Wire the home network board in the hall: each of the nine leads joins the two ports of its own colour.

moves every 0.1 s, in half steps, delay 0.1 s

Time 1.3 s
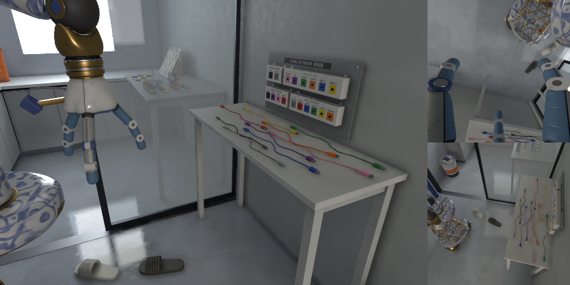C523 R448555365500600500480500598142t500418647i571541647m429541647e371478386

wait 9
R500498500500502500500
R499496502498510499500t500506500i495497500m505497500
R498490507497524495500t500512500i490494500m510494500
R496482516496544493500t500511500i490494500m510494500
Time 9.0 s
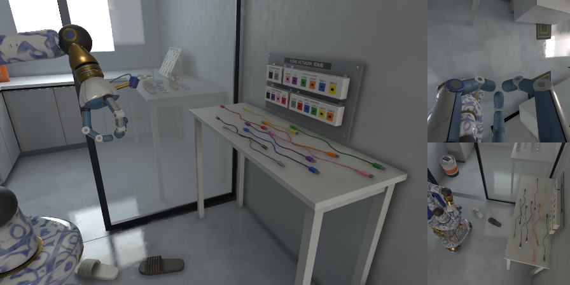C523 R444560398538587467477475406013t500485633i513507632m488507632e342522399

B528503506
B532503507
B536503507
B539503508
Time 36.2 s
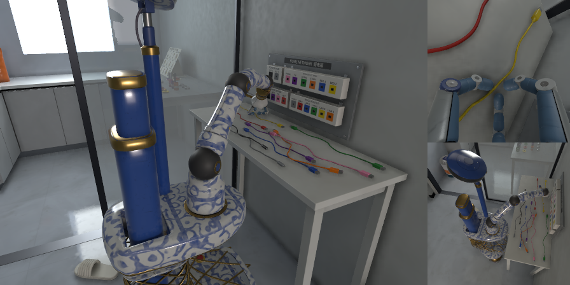C523 R557609617492579561580469551023t500480633i517509633m483510633e523549508

hold
hold
R500502500
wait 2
Rt500498502
R500502500
R499496496
R500490492
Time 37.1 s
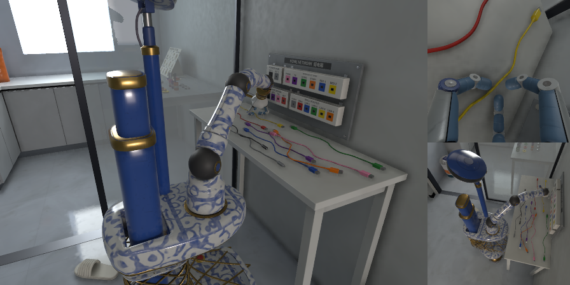C523 R557609617492579561581469551027t500478633i518511633m481511633e524549508

R502476485
R503464481t500501500
R503462479t500502499
R501468481
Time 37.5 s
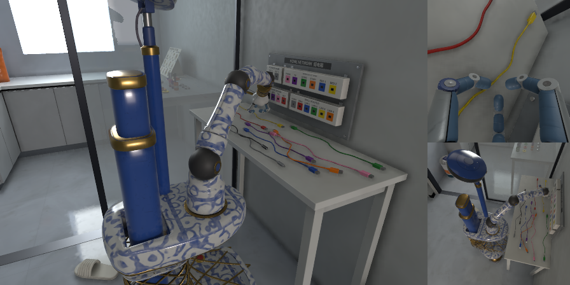C523 R558603614492579561580469551028t500477634i518511633m481511633e523546505

R502478485
R502484491
R501492496
R500496498
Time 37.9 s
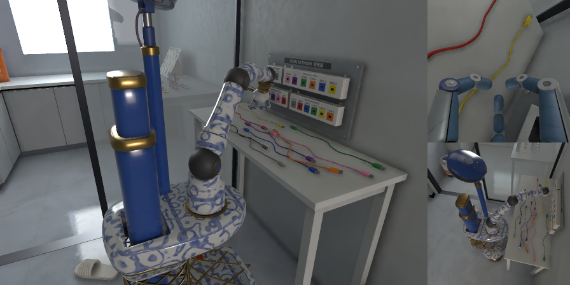C523 R558599611492579561580469551027t500479633i518511633m481511633e522544503

hold
R500498500
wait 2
R489498490t500503500i497498500m503499500
R475494475500504500500t500505500i495497500m505497500
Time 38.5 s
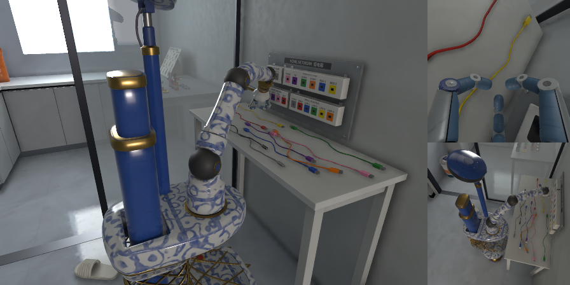C523 R558599611492579561580469551027t500479633i518511633m481511633e522544503

R466476449496516499500
R464462424494528500500t500504500i496498500m504497500
R473450408492538500500t500504498i493496496m506496496
R486446403490544501500t500501500i499499500m502499500
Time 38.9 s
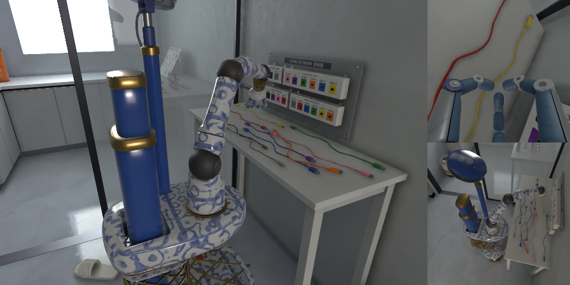C523 R552594601499580560585470542017t500484633i514508633m486508633e513534493

R492444401490544502500t500502498i495497497m505498497
R491444399490544502500t500500501i502501502m499501502
R489446398492542502500i502501501
R486448396496542501500t500499501
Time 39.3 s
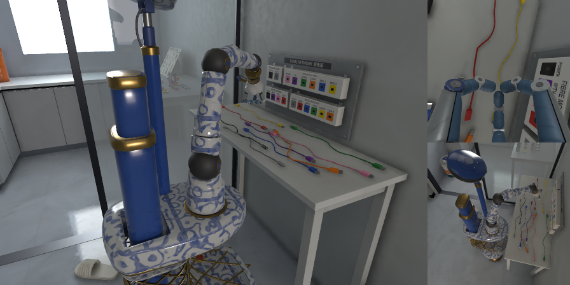C523 R550583580516583553595473515009t500486631i510505631m490506631e501525475

R486450396500542500500
R488452396500544498500
R488452396501544498500
R488452396501546496500
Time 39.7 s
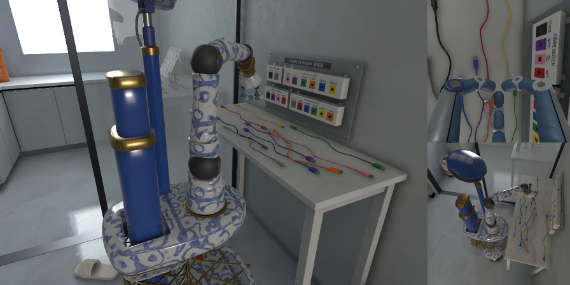C523 R548573558531583546595473486013t500485632i513507633m488507633e495521454

R488452396501548496500m499500500e479508423
R489452400503546495500
R489458408503542495500
R489464422501536496500
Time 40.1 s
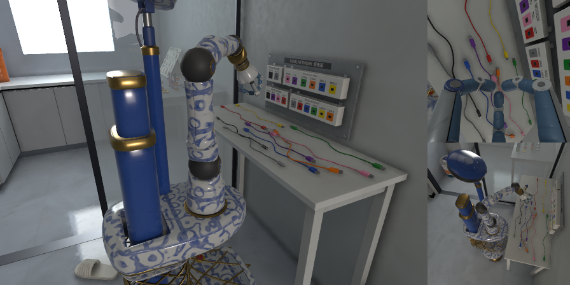C523 R546563536546581536585471455013t500485632i513507633m487507633e490523437

R493474446499526496500
R496482466499516496500
R498490482500510498500
hold
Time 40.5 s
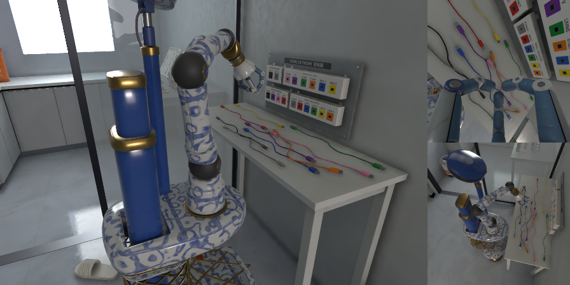C523 R544557523555579527574470440013t500485632i513507633m487507633e485525430

R500498498
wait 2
R500500500
R502500501t500497500i503502500m498502500
R509500512499496504500t500492500i507505500m493504500
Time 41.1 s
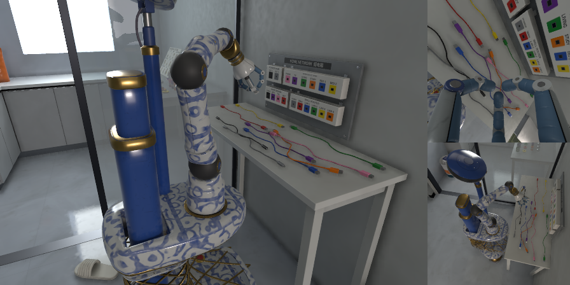C523 R544557522556579526572469438013t500485632i513507633m487507633e485525430

R523502525496492509500t500487500i512507500m488507500
R547514546492482517500t500484502i515509502m485509502
R569528561489470521500t500485507i516509509m484510509
R582544564488462519500t500485513i514508513m486508513
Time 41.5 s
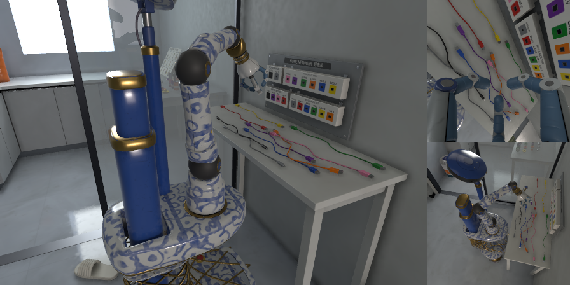C523 R549558527548583527578473444038t500473633i523513633m477513633e488523437

R586556557491458513500i510506511m490506511
R587564550494456508500m495502505
R586570546497454505500
R583574541504450499500
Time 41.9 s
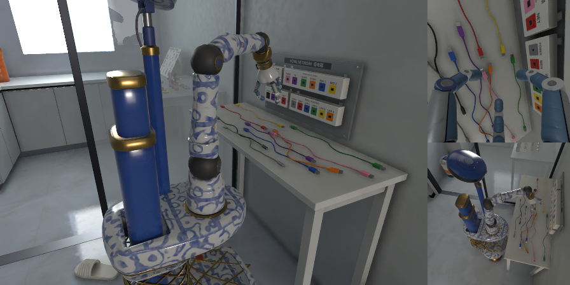C523 R566569540530590531594479472070t500458646i538522646m462522646e497521456

R577574536513446495500t500498500
R562566526522448490500
R546556517530454488500t500499500
R529542507535462491500
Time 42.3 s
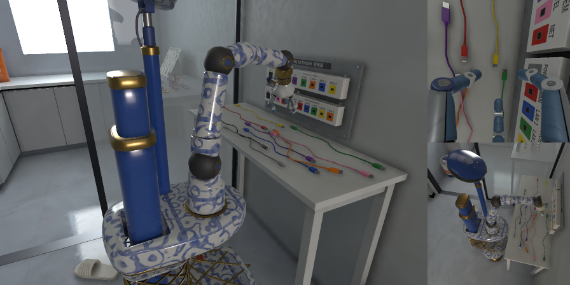C523 R581584549517587547597477506071t500457646i538522646m462521646e506524470

R521534503537466493500
R516530500538468495500
R514528499536468497500
R516524500533472500500
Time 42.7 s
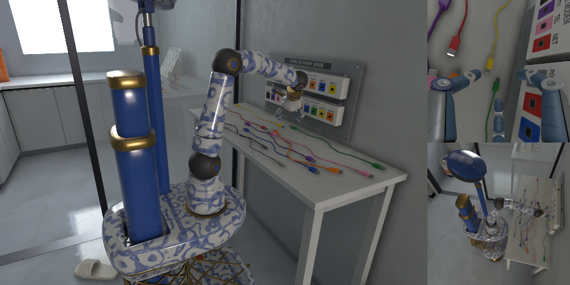C523 R586592551506571570592468524071t500457646i538522646m462521646e512525471

R515518500527476501500
R512510499519484501500
R508506500513490501500
R506502500507494502500
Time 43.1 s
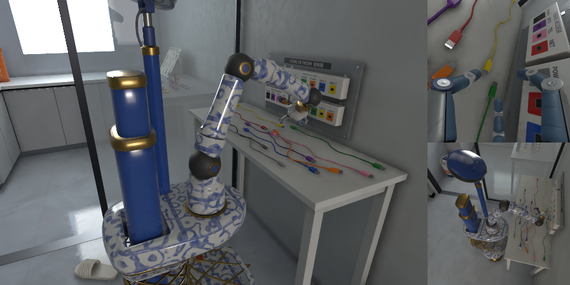C523 R589595551493556583587463533071t500457646i538522646m462521646e522529474

hold
hold
hold
R507508502
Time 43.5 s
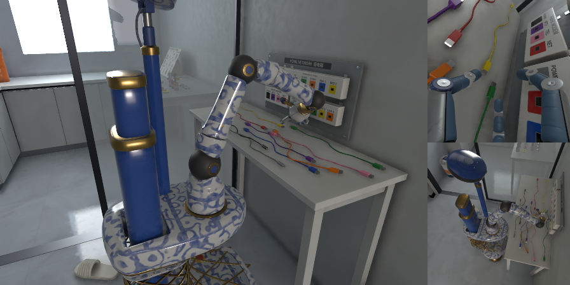C523 R590595551490553584586462534071t500457646i538522646m462521646e525530475

R514514505
R518520508
R516524506
R512528505
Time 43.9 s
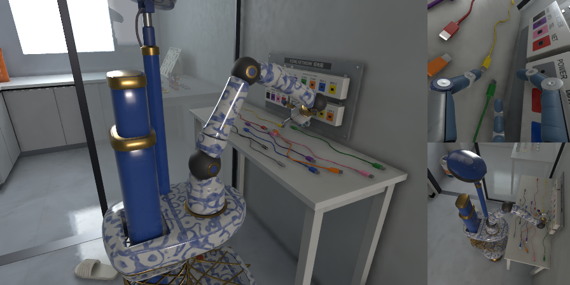C523 R593599552490553584586463534071t500457646i538522646m462521646e527532476

R505528503
R502520501
R498510499
R486502493501500504500
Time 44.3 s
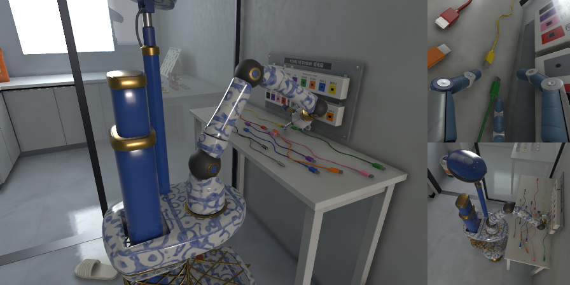C523 R594604553490553584586462534071t500457646i538522646m463522646e530534478

R472500486501500510500
R465498482499500513500
R467496484499500511500m497498501e483490496
R481494490498498507500
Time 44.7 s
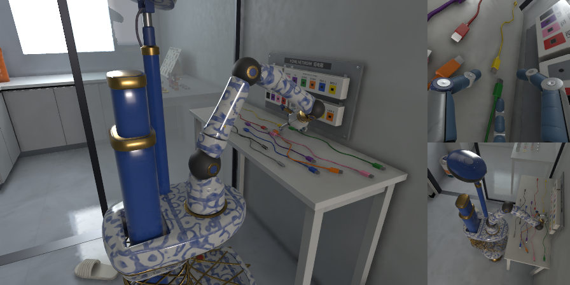C523 R588603550487552584589468534071t500457646i538522646m464523646e528532476

R496488499499498504500m496498501
R504478501m497498500
R504470501m500499500
R502470500m501500500
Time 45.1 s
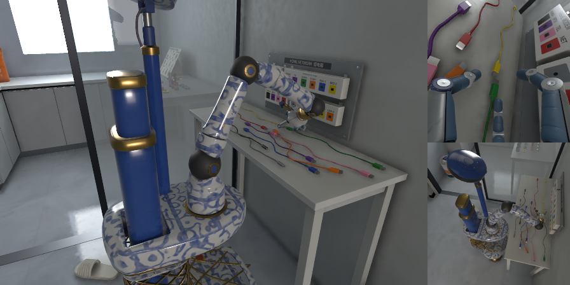C523 R587600549485552584589470534072t500457646i538522646m461521647e526531476

R500476500
R500484500
R500490500
hold
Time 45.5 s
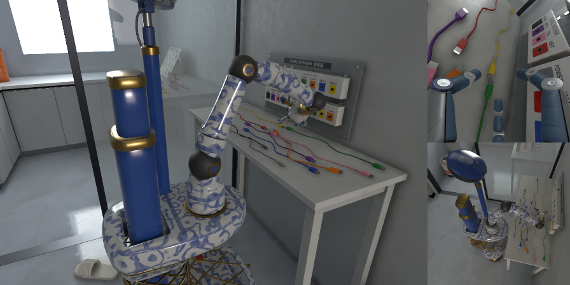C523 R587596549485553584589470535072t500457646i538522646m462521647e525530475

hold
hold
R506508500490502494500t500505494i495497493m505498493
R513518501481502488500t500509490i490494487m510495487
R513520503478502487500t500511487i490494487m510495487
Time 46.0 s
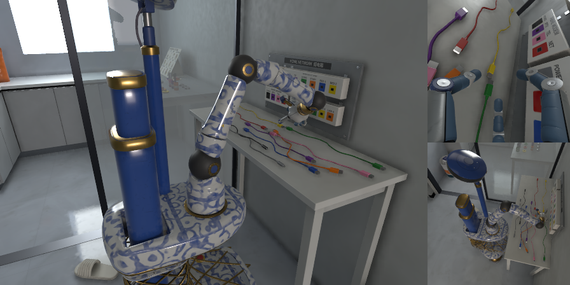C523 R588596549486555583589470535069t500458645i537521645m463520646e524530475

R513520503479502489500t500511492i491495492m509495492
R511518501481502490500t500507496i491495497m509495497
R510516499482502492500t500504499i491494499m509495499
R508512500484502494500t500503500i495497500m505497500
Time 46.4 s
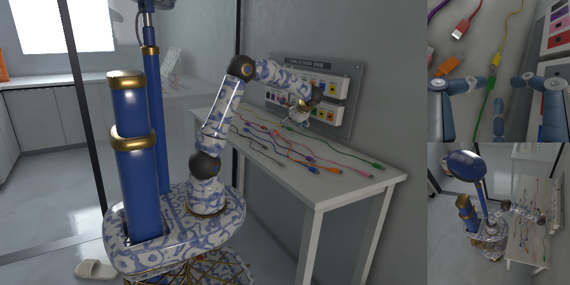C523 R590601549492568573587468539041t500471633i524514633m475514633e523530477

R509512502486500493500t500505500i496497500m505497500
R509510502488500495500t500506500i497498500m504498500
R506508500489500497500t500505500
R504506501491500498500t500504500i498499500
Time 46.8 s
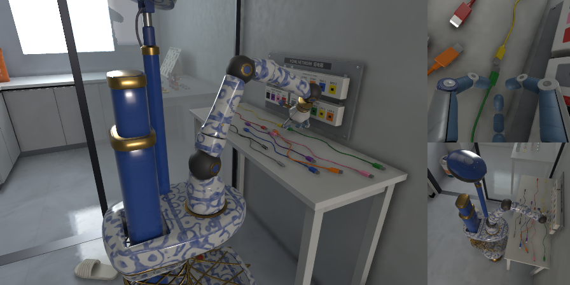C523 R593604549496575566585468542027t500476633i518510633m482510633e523531479

R502506501493500498500t500501499i498499499m502499499
R502504500t500505496i492495495m508495495
R502502500498502499500t500501499i498499499m502499499
R502506500t500505498i494497497m505497497
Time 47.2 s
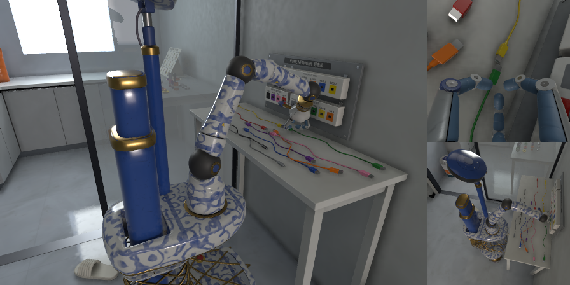C523 R593605549497578562585469543019t500480632i515508631m486508632e523532480

R498512500t500500502i504503503m496503503
R499516502
R497514505
R496512507i502501501m498501501
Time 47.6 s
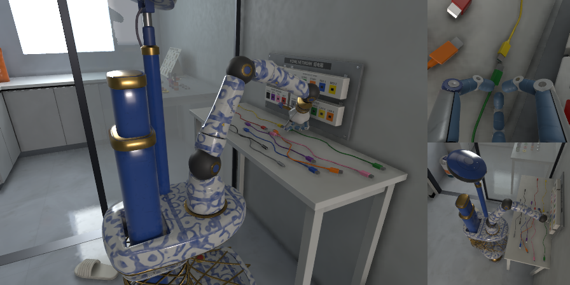C523 R593607550498579561585469543017t500483632i514508632m486508632e523532481

R494508508t500499501
R497504505
R499502502t500499500
hold
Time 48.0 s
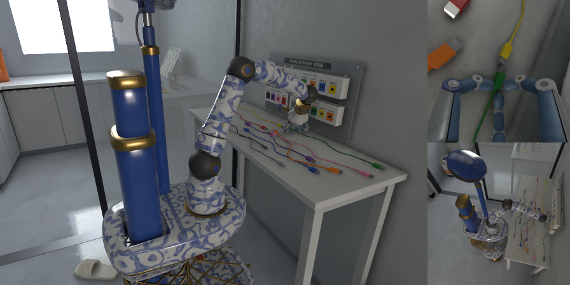C523 R592609551498579561585469543020t500482632i516509633m485509633e523532482

hold
R499504502
R499506502
Rt500498501
hold
Rm499500500
Rt500498502
Rt500501502i498499500m502498500
R499508502t500504501i496497500m504497500
R498510500t500505500
R500510502t500505500i496497500m504497500
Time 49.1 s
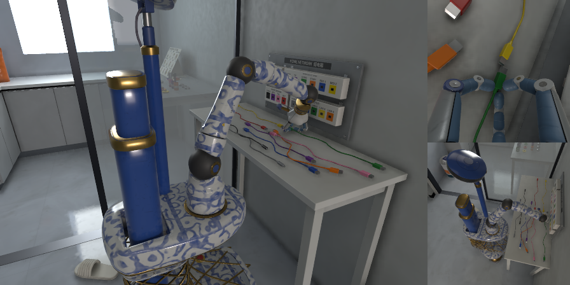C523 R592609551497579561585470543015t500485632i513508633m487508633e523532482

R501510504t500504500i495498500m504497500
Rt500504501i495498500m504497500
Rt500499501i499500500m500499500
Rt500503498i495497496m504496496
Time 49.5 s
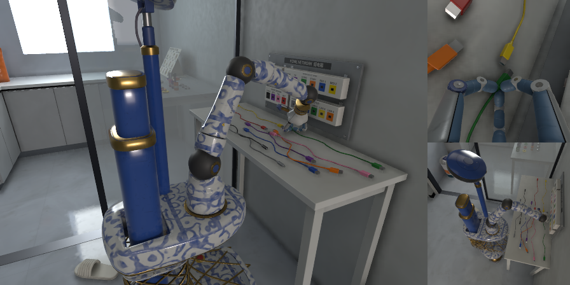C523 R592609551498579561585469543008t500489633i511506633m490507634e523532482

Ri494496496m505496496
R501506504t500504498
R501502504i494497497m506495496
R499496504t500505497m506495495
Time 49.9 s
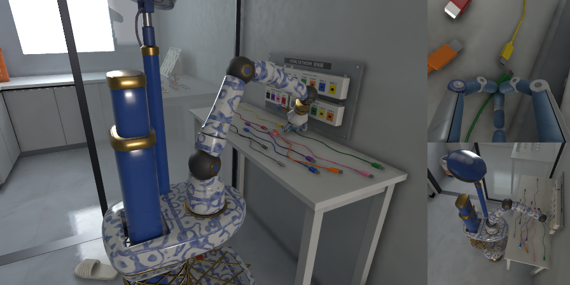C523 R592609551498579561585469543006t500489632i508504631m490506633e523532482

R499486502i495497498m507495495
R491476496t500505497i496498498m507495495
R485472491i496498498
R486476493t500506497
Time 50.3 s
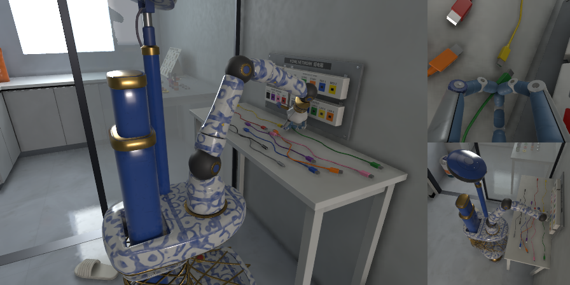C523 R591606551498579561585469543002t500490632i505503630m492506633e522531481

R493482496
Ri495498497m508494494
R500496500
hold
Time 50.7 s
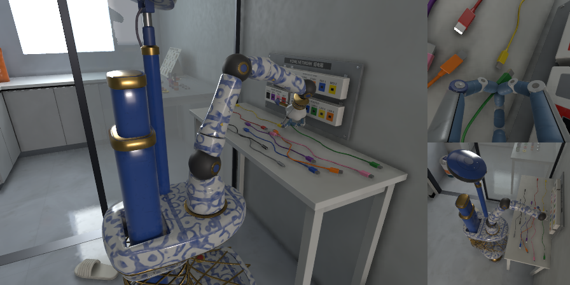C523 R589603550498579561585469543001t500490633i505503630m492506633e520530479

hold
R494492493500506500500
R488482486499518502500
R483470473499534504500
R480464462499546504500t500507496i495497497
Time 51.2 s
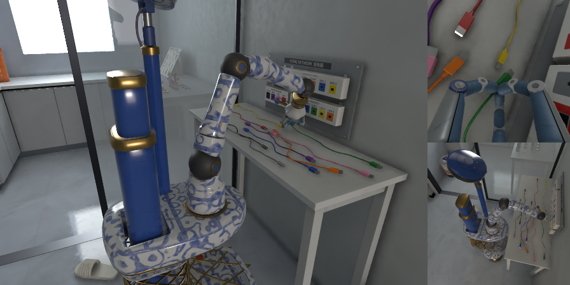C523 R588601549501579561588470538001t500490633i505503630m492506633e517528477

R481460451500552502500t500507495i494496496m510493492
R486462446502554501500t500508494i493496495m511492491
R492462442504556501500t500509494i492495495
R498462443506556500500
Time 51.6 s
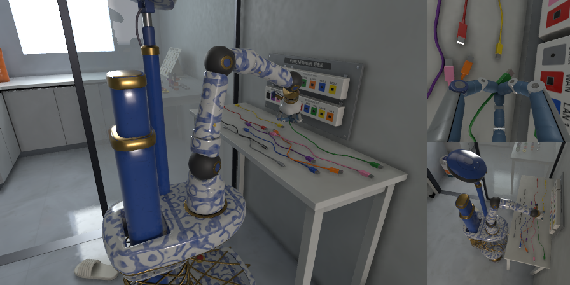C523 R585594539521579558596472503001t500490633i505503630m492506633e504522463

R503466454504554501500
R508472467502554501500
R511478477500556502500
R514480482501556504500
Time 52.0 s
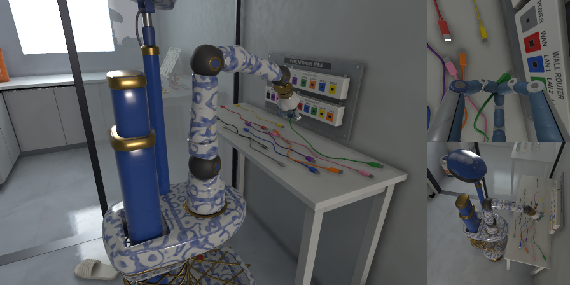C523 R586586528542577548590473465001t500490633i505503631m492506634e495521451

R524482490501550504500
R534486498499542502500t500508494i493496495m510493491
R534492504498526500500t500507495i495497496m509493493
R529498507500512500500
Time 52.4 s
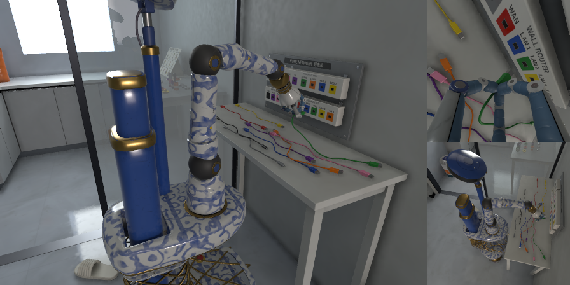C523 R592583525555578530572475435001t500490633i505503631m492506634e496521454

R516500506
R507500504500502500500
hold
hold
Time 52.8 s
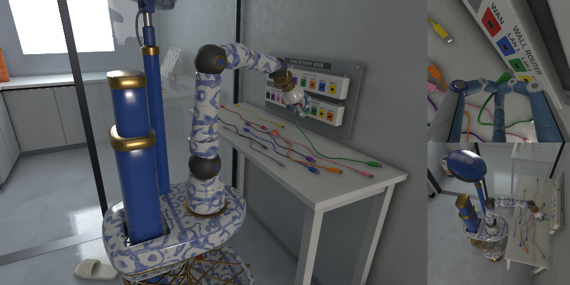C523 R596582527556578527568475431001t500490633i505503631m492506634e498521458

hold
R506498500500502498500
R511498503498506499500
R514498505
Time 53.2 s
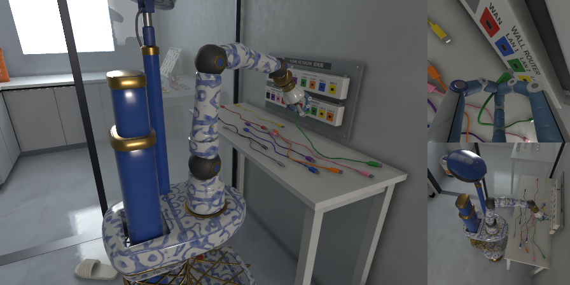C523 R596582527557578526567474430001t500490633i505503631m492506634e499522458

R514500507498502499500
R514500505
R514500507
R512500505
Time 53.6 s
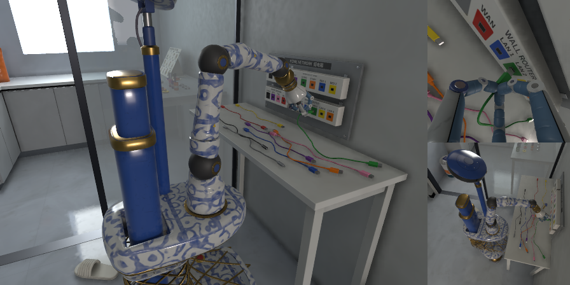C523 R599582528558578524566473430001t500490633i505503631m492506634e501522461

R509500502
Ri494497496m509493492
Rt500508494i493496495m510493491
R502500501t500509494i492495494m511492490
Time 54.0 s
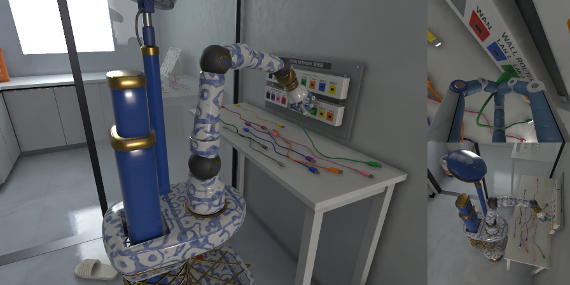C523 R601582528558578524566473430001t500490633i505503631m492506634e502522462

Rm512492490
hold
R505500503
R509500504
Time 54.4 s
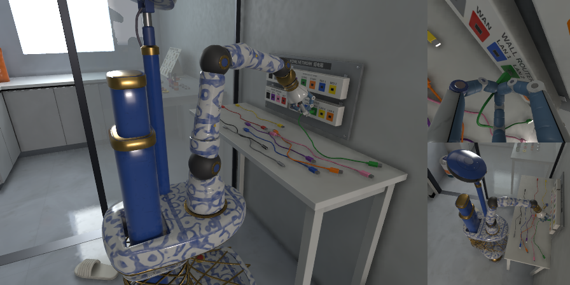C523 R601582529558578524566473430001t500490633i505503631m492506634e502522462

R514502505
R514502505
R516502504
R516502506
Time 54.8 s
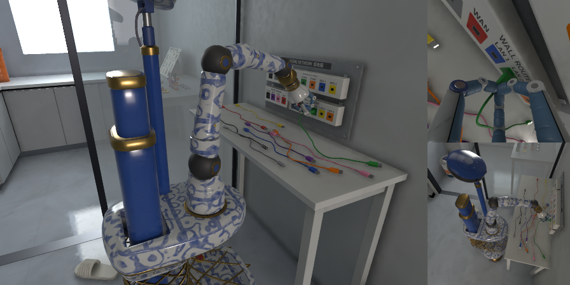C523 R602582529558578524566473430001t500490633i505503630m492506634e503522463

R516502506
R518502506
R522504507
R525504508
